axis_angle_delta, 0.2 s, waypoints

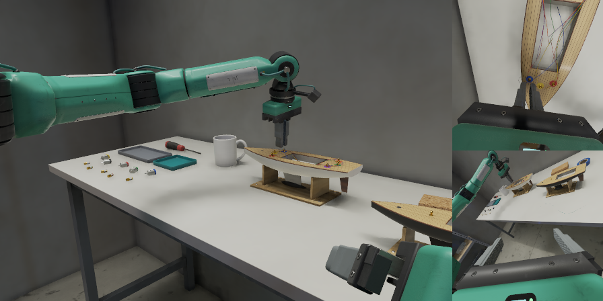R 608 -66 975, -2 90 -43, 89 -18 -42, 110. L 612 678 922, 0 16 -99, -73 -67 -10, 9. Camera 477 -300 1153, -2 97 -25, 100 1 -4

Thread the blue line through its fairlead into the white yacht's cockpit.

right position: 0.0 0.0 0.0; rotation: 0.70 -0.71 -0.06 0.1
left position: 0.2 0.3 0.7; rotation: -0.08 -0.14 0.99 12.5; gripper: 2.1
